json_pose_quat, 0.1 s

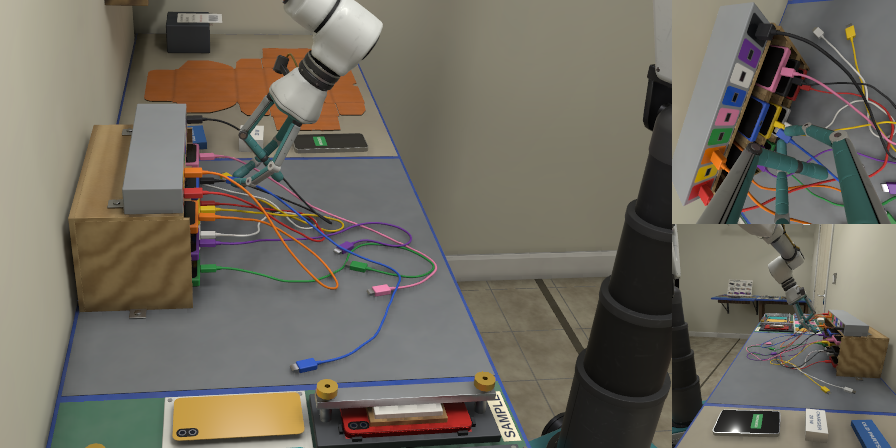R 601 -338 982, 49 -27 -83, -72 41 -56, 36, tips 0 53 154, 10 1 198, -10 2 198. Base. Camera 1068 762 1596, -44 -74 -50, -87 48 5
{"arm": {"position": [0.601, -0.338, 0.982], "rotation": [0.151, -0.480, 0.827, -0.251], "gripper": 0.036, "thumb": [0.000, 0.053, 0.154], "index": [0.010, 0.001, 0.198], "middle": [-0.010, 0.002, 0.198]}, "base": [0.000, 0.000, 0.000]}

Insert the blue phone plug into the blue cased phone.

{"arm": {"position": [0.621, -0.341, 0.978], "rotation": [0.168, -0.518, 0.806, -0.232], "gripper": 0.021, "index": [-0.004, 0.001, 0.194], "middle": [0.004, 0.001, 0.193]}}
